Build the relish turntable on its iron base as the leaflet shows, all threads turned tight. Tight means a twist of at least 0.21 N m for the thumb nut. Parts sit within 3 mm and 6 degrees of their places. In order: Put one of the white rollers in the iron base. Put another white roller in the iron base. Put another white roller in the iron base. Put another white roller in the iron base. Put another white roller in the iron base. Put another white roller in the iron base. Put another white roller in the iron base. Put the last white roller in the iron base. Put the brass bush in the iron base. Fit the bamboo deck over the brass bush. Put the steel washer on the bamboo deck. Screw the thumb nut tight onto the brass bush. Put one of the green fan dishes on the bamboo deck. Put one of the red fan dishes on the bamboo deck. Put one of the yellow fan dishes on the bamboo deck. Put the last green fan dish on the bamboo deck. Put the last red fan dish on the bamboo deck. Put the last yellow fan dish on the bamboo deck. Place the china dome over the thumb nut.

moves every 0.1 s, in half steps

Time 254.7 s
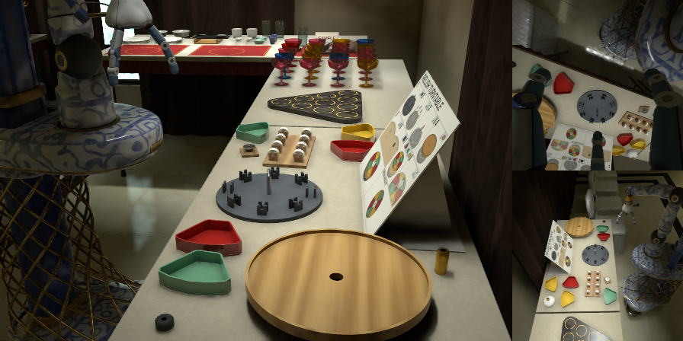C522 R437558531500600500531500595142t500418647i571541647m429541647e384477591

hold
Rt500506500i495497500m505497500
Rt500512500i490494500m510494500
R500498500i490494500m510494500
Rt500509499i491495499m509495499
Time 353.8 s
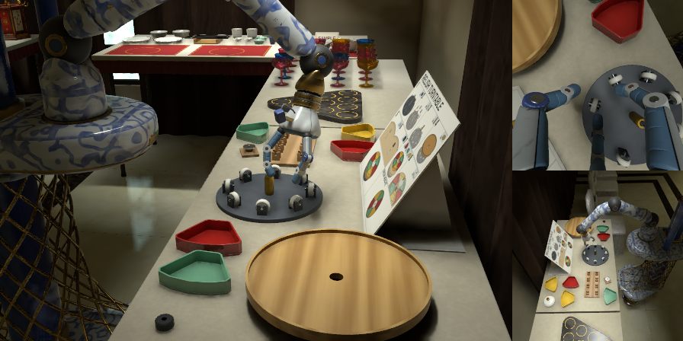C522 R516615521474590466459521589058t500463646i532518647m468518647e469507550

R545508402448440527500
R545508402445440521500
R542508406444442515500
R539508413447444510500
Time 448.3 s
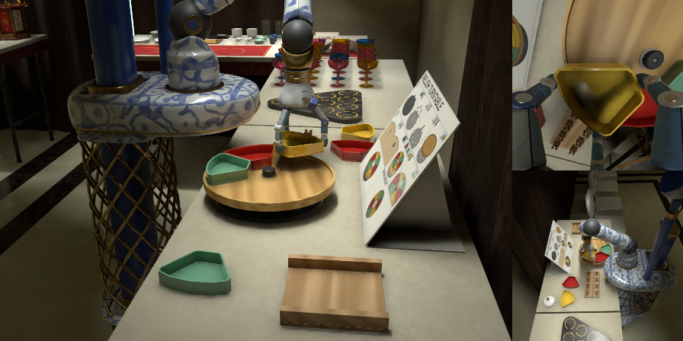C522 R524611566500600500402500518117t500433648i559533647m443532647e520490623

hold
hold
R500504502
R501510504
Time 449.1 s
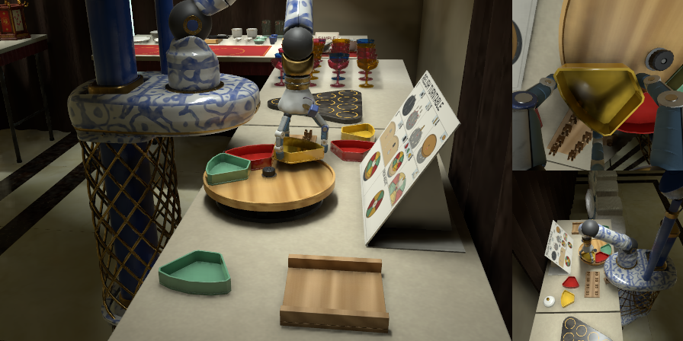C522 R524615566500600499402500518117t500433648i559533647m444533647e522493622

R497512496
R495506495
R497508496
R500510500t501510501i479488501m516494501
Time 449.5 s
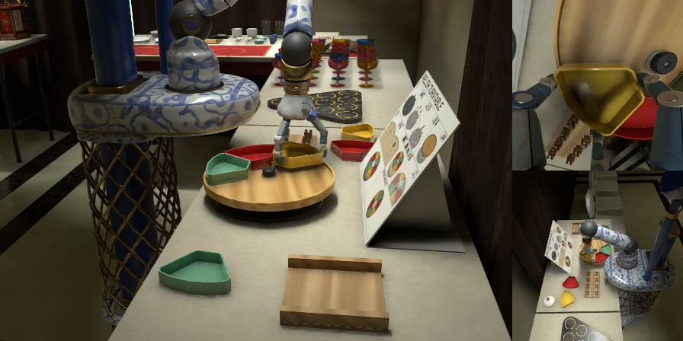C522 R523618566500600499402500518117t500433648i559532647m444533647e524494620

R502512502
R502510502t501508501i484491502m512495501
R500506502t500503501i495497501m504498501
Rt500499500i501500500m500501500
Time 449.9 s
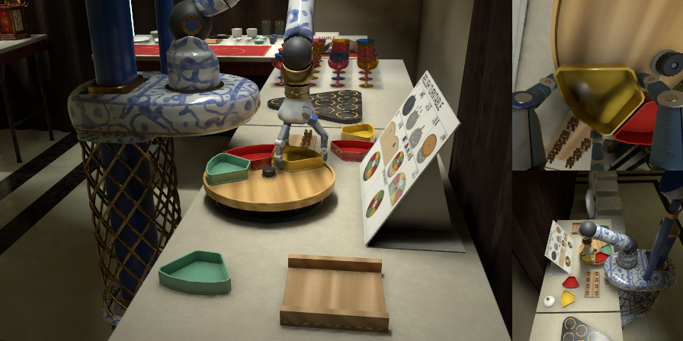C522 R524621566500600499402500518118t500433648i560533647m444533647e525495619

Rt500499500i501500500m499501500
Rt500498500i501501500m498501500
Rt500498500i501501500m498502500
Rt500495500i504503500m495503500
Ri503503500
Rt500497499m496502499
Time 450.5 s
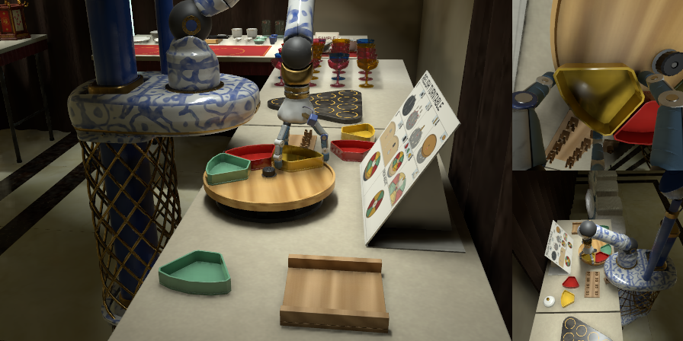C522 R524621566500600499402500518130t500427648i564536646m438536647e525495619

Ri500501500
hold
hold
R500478500
R501460496500498500500t500499500i500501500m498501500e480478517
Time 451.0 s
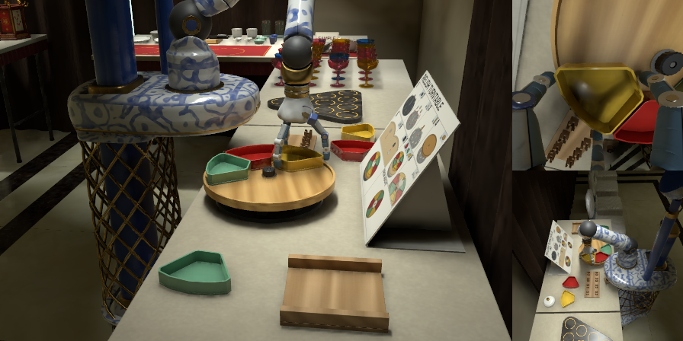C522 R524619566500600499402500517132t500426647i565537646m437537647e524494620

R501460480500484500500e484482503
R501472457500466500500t500499500e494492477
R505486426502444500500
R502496400500426500500
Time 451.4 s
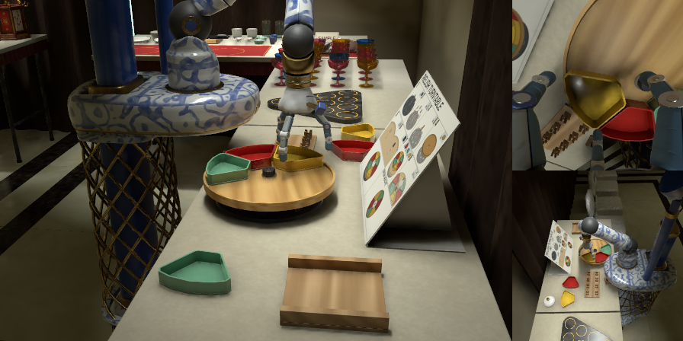C522 R524612557500600499400500493135t500425647i565538646m435538647e522492615

R499504389500416500500
R495506389500412500500
R483506393500410500500
R472506399500412498500
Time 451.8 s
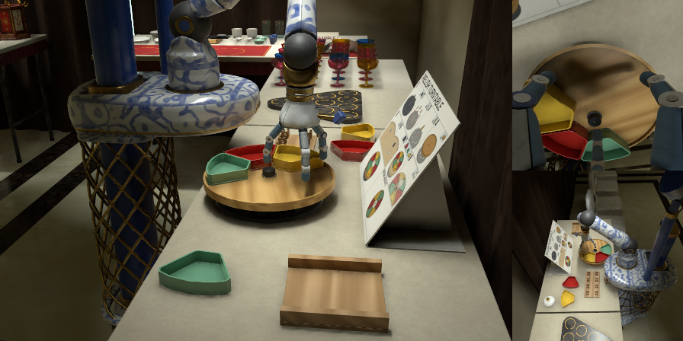C522 R522614533500600500425500433135t500425647i565538646m435538647e521496593

R463508405500412498500e474514411
R455508408500412498500e469514418
R451508411498412498500
R447506411498412498500
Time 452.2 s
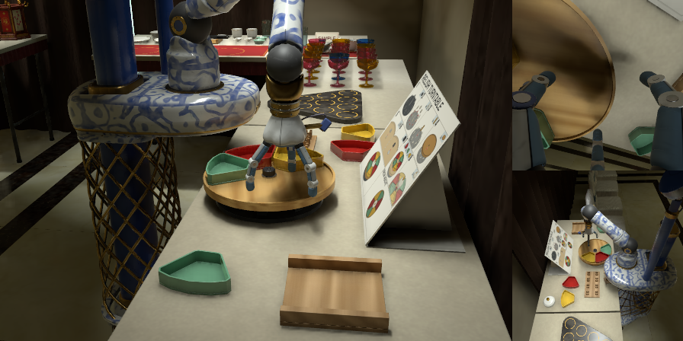C522 R512615513500600500482500402135t500425647i565538646m435538647e514499574

R444506414500412500500
R440508416500410500500
R438508417500412498500
R436508417498412498500
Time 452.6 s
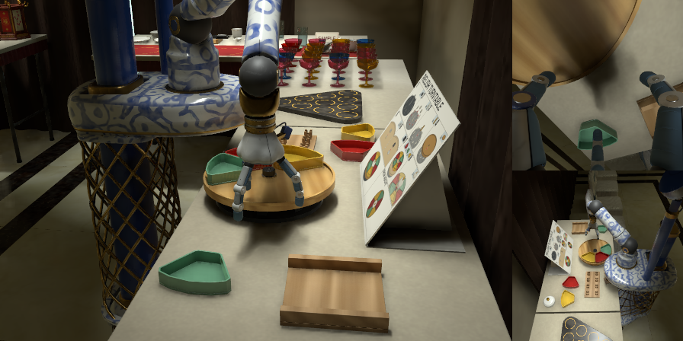C522 R501617497500600501540501408135t500425647i565538646m435538647e502503557

R436506417498412498500e442530440
R437508419498412500500
R436508417498412500500
R436510417498412498500
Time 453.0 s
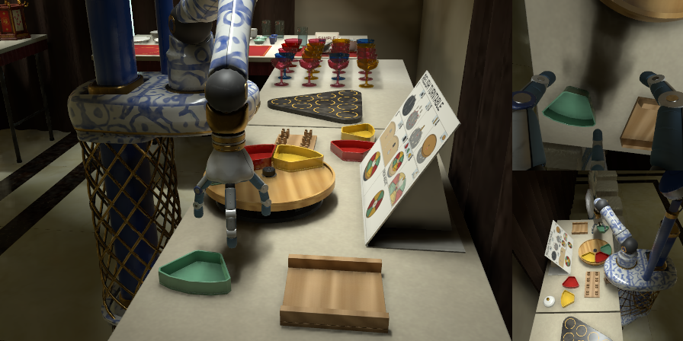C522 R485619476500600500592500460135t500425647i565538646m435538647e488511544

R437516419498412498500
R441522424498418500500
R457530446498442500500
R477534469498466498500
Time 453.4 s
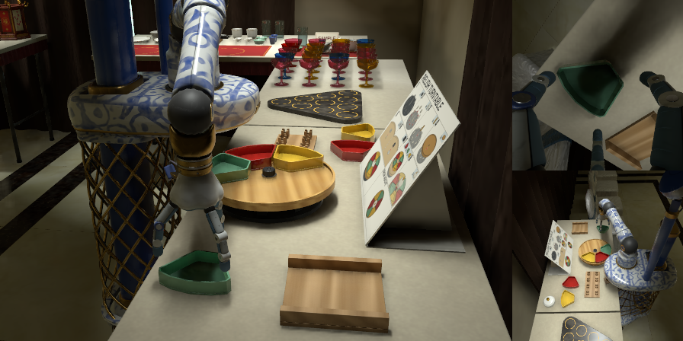C522 R472624461500600501599500516135t500425647i565538646m435538647e474525534

R492522485498484498500
R499508496
hold
hold
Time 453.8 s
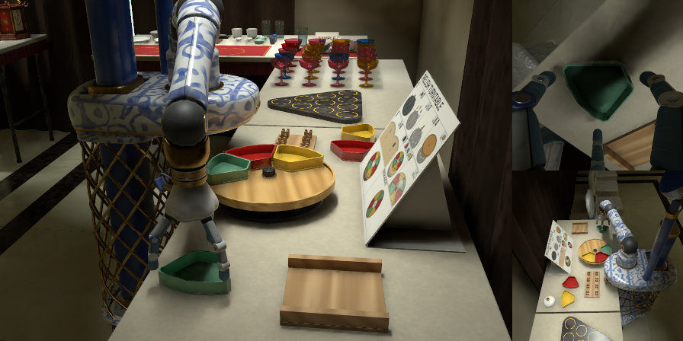C522 R471627460501600500597499523135t500425647i565538646m435538647e472529533

R500514498
R500530498500498502500
R500538498
R502532498
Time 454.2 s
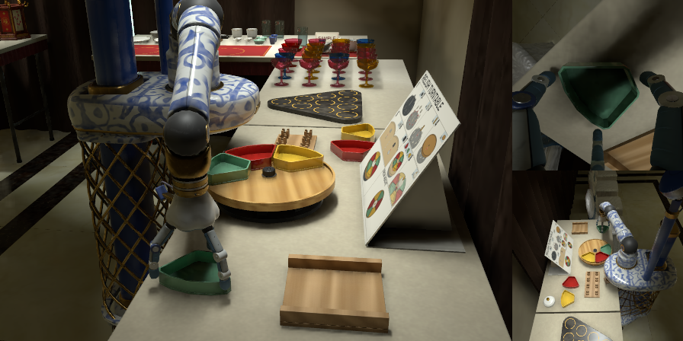C522 R471631459500600500597500524135t500425647i565538646m435538647e472534532

R500520500
hold
R500500500
Rt500504500i497498500m503498500
Rt500509500i492495500m507496500
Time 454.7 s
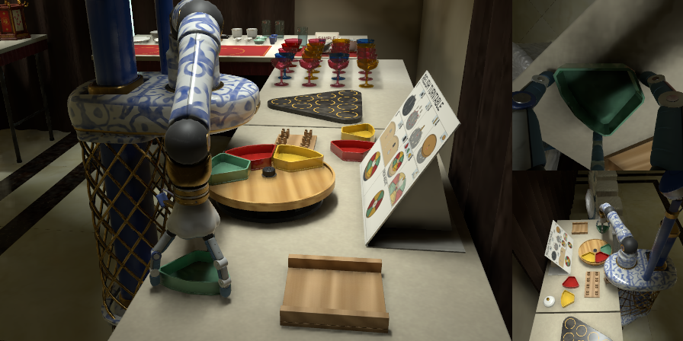C522 R471634459500600500597500524135t500425647i565538646m435538647e472536532

Rt500512500i489494500m510494500
Rt500509500i490494500m510494500
Rt500498500i499499500m501499500
Rt500500502i492494502m507497502
